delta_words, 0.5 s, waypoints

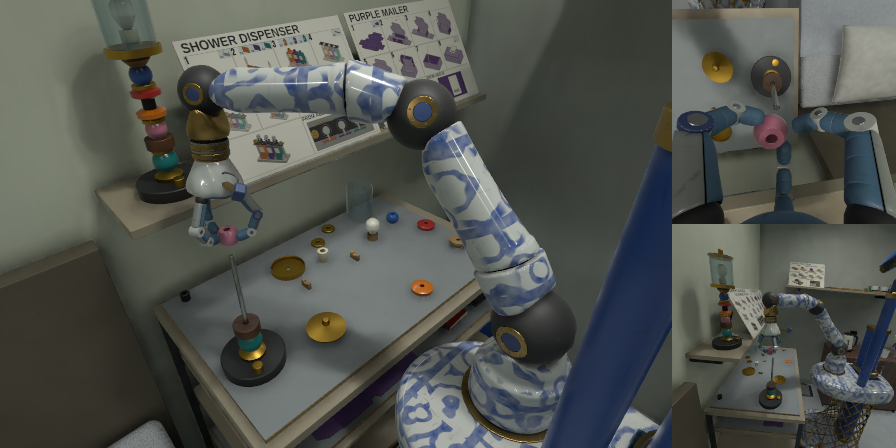R -220 415 610, -5 99 -14, -99 -7 -14, 36, tips 0 -32 133, 16 9 129, -24 14 133. Base. Camera 734, -3 54 84, 100 5 0

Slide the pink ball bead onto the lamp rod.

R right 4 down 12 near 18 tipnear 1 close 16t500506497i500501500m506492496 B500500500
